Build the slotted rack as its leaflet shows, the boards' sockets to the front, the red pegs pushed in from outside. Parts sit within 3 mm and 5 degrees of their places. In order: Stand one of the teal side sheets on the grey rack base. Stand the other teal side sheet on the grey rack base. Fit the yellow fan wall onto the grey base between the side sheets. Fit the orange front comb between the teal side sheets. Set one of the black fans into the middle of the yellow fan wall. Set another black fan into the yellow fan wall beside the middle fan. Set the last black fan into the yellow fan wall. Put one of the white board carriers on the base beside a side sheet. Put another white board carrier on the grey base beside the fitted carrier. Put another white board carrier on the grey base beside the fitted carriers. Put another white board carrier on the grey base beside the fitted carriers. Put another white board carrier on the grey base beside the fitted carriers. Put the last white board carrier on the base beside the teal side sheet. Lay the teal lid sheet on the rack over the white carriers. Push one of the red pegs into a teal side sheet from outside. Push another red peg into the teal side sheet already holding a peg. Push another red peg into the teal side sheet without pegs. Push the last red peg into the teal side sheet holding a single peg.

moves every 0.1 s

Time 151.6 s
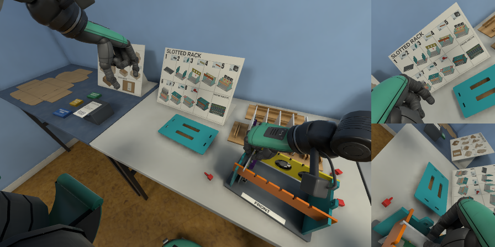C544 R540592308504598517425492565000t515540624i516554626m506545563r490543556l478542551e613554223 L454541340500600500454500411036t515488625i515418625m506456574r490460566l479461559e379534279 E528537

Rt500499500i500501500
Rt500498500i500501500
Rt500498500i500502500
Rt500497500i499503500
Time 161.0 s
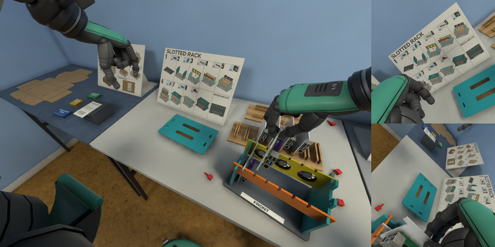C544 R546562303507598517422495562000t515541624i523554625m507553625r490543556l478542551e616537221 L454541340500600500454500411036t515488625i515418625m506456574r490460566l479461559e379534279 E528537

hold
hold
R500502502500498499500
R500505503499497498500
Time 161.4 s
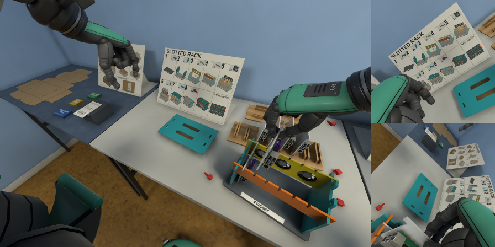C544 R546563304507598517421496561000t515541624i523554625m507553625r490543556l478542551e616537221 L454541340500600500454500411036t515488625i515418625m506456574r490460566l479461559e379534279 E528537

R500508503499497498500
R500510502
R500516501e501503497
R500523500
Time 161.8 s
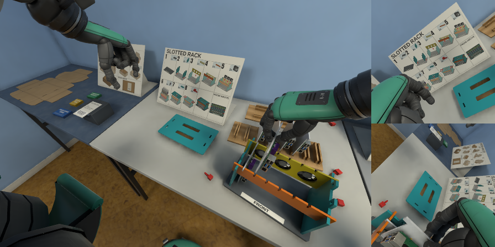C544 R546569304508598516419497559000t515541624i523554625m507553625r490543556l478542551e616538222 L454541340500600500454500411036t515488625i515418625m506456574r490460566l479461559e379534279 E528537

R500532499
R500539500
R500539500
R500535500
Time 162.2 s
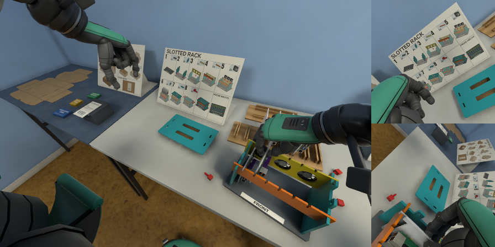C544 R546584304508598516419497559000t515541624i523554625m507553625r490543556l478542551e616544220 L454541340500600500454500411036t515488625i515418625m506456574r490460566l479461559e379534279 E528537

R500526500
R500517500
R500508500
hold
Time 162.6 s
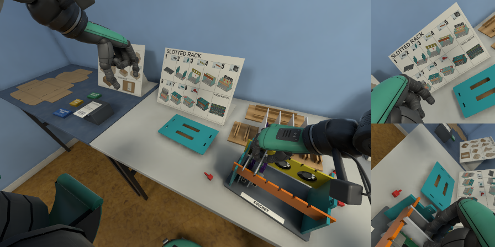C544 R546590304508598516419497559000t515541624i523554625m507553625r490543556l478542551e615547219 L454541340500600500454500411036t515488625i515418625m506456574r490460566l479461559e379534279 E528537

hold
hold
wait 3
R499499499
hold
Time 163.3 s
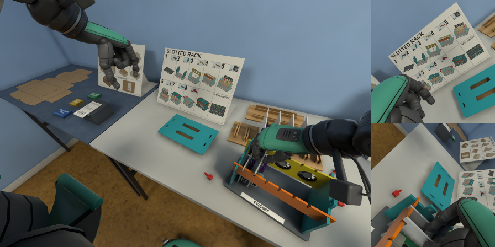C544 R546590304508598516419497559000t515541624i523554625m507553625r490543556l478542551e615547219 L454541340500600500454500411036t515488625i515418625m506456574r490460566l479461559e379534279 E528537

hold
R500500500
hold
R500503500
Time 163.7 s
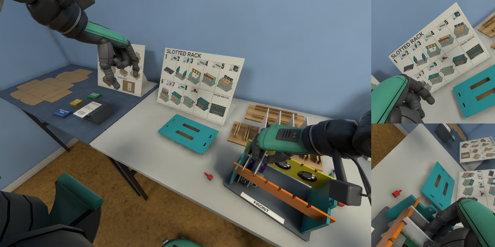C544 R546590304508598516419497559000t515541624i523554625m507553625r490543556l478542551e615547219 L454541340500600500454500411036t515488625i515418625m506456574r490460566l479461559e379534279 E528537

R500505500
R500506500
R500505500
R500504500
